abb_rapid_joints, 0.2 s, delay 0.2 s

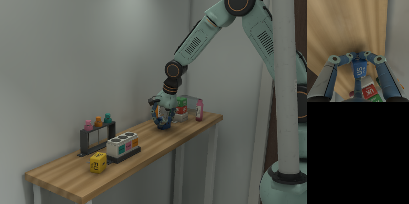R joints -11 22 111 -15 21 55, 505 90 33, 31 0 -95, 82 -51 27, 37, tips 0 -13 147, 11 5 147, -48 28 148. Torso joints 229. Camera -473 1055 480, 70 -66 -25, -68 -73 3
MoveAbsJ [-11.4,22.0,110.6,-15.2,20.7,54.7], vmax, fine, tool0;
g_MoveTo 37.3;
Set_thumb [0.0,-12.9,146.9];
Set_index [11.1,4.8,146.9];
Set_middle [-47.6,27.7,147.8];
Set_torso [229.2];

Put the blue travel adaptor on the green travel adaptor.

MoveAbsJ [-12.1,19.0,108.0,-15.7,29.1,50.9], vmax, fine, tool0;
g_MoveTo 22.3;
Set_thumb [0.0,-10.9,146.4];
Set_index [8.0,8.6,146.7];
Set_middle [-36.4,21.0,147.7];
